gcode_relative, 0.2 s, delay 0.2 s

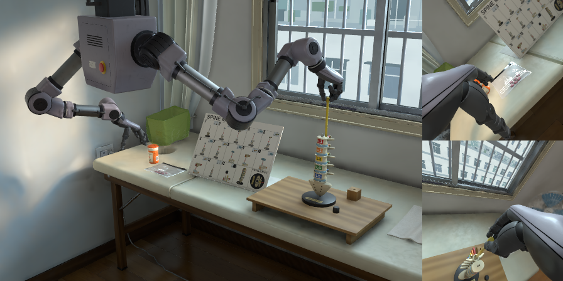R 572 -508 455, 12 17 -98, 88 -48 2, 7, tips 17 34 125, 21 57 126, 5 55 125, -11 40 66, -27 38 60. L 200 305 145, 0 0 -100, -100 0 0, 96, tips 15 12 123, 26 -105 124, 5 -106 125, -16 -106 122, -40 -102 103. Base. Camera -850 -1684 866, 57 76 -30, 80 -61 -1

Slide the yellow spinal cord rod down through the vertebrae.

T1 G91 G1 X0.1 Y-0.1 Z-23.3 A0.0 B0.0 C0.0 S4.5
